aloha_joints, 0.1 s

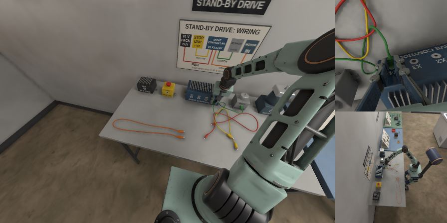R joints 28 41 34 101 -37 34 25, 602 -29 61, 25 1 -97, 0 100 1, 15. Torso joints 393. Base. Camera -11 154 642, 60 16 -79, 25 -97 0
[0.496, 0.707, 0.586, 1.755, -0.638, 0.597, 0.429, 0.11, 0.393, 0.000, 0.000, 0.000]

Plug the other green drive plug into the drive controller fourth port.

[0.493, 0.710, 0.585, 1.748, -0.638, 0.591, 0.430, 0.00, 0.393, 0.000, 0.000, 0.000]
